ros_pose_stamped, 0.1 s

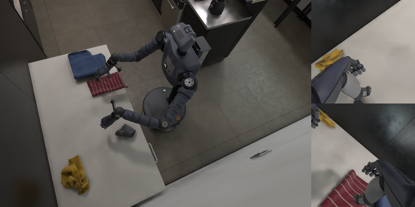R 602 -162 927, 18 9 -98, 96 18 20, 70, tips 15 5 124, 21 89 125, 4 89 125, -12 90 121, -27 91 108. L 673 185 888, -8 -11 -99, -100 -1 8, 44, tips 15 -17 124, 21 -77 125, 4 -76 125, -13 -77 122, -28 -79 109. Base. Camera 660 687 2252, -26 -34 -90, -91 39 11
right_pose: {position: {x: 0.6017, y: -0.1617, z: 0.9269}, orientation: {x: 0.633, y: 0.767, z: 0.093, w: 0.041}}
right_gripper: {position: 0.0697}
right_thumb: {thumb_x: 0.0147, thumb_y: 0.0045, thumb_z: 0.1241}
right_index: {index_x: 0.0207, index_y: 0.0891, index_z: 0.1254}
right_middle: {middle_x: 0.0042, middle_y: 0.0894, middle_z: 0.1254}
right_ring: {ring_x: -0.0122, ring_y: 0.0898, ring_z: 0.1213}
right_little: {little_x: -0.0273, little_y: 0.0912, little_z: 0.1085}
left_pose: {position: {x: 0.6727, y: 0.1853, z: 0.8880}, orientation: {x: 0.709, y: -0.702, z: 0.011, w: 0.066}}
left_gripper: {position: 0.0445}
left_thumb: {thumb_x: 0.0148, thumb_y: -0.0170, thumb_z: 0.1241}
left_index: {index_x: 0.0208, index_y: -0.0768, index_z: 0.1253}
left_middle: {middle_x: 0.0035, middle_y: -0.0762, middle_z: 0.1254}
left_ring: {ring_x: -0.0126, ring_y: -0.0773, ring_z: 0.1217}
left_little: {little_x: -0.0278, little_y: -0.0793, little_z: 0.1093}
base: {forward: 0.0000, left: 0.0000, turn_left: 0.000}

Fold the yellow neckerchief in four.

right_pose: {position: {x: 0.6067, y: -0.1618, z: 0.9232}, orientation: {x: 0.633, y: 0.767, z: 0.091, w: 0.039}}
right_gripper: {position: 0.0696}
right_thumb: {thumb_x: 0.0148, thumb_y: 0.0044, thumb_z: 0.1249}
right_index: {index_x: 0.0206, index_y: 0.0892, index_z: 0.1253}
right_middle: {middle_x: 0.0042, middle_y: 0.0896, middle_z: 0.1254}
right_ring: {ring_x: -0.0123, ring_y: 0.0895, ring_z: 0.1213}
right_little: {little_x: -0.0276, little_y: 0.0911, little_z: 0.1094}
left_pose: {position: {x: 0.6774, y: 0.1853, z: 0.8837}, orientation: {x: 0.709, y: -0.702, z: 0.009, w: 0.068}}
left_thumb: {thumb_x: 0.0149, thumb_y: -0.0172, thumb_z: 0.1241}
left_index: {index_x: 0.0208, index_y: -0.0766, index_z: 0.1253}
left_middle: {middle_x: 0.0036, middle_y: -0.0755, middle_z: 0.1254}
left_ring: {ring_x: -0.0125, ring_y: -0.0771, ring_z: 0.1217}
left_little: {little_x: -0.0278, little_y: -0.0787, little_z: 0.1093}
base: {forward: 0.0430, left: 0.0000, turn_left: 0.000}
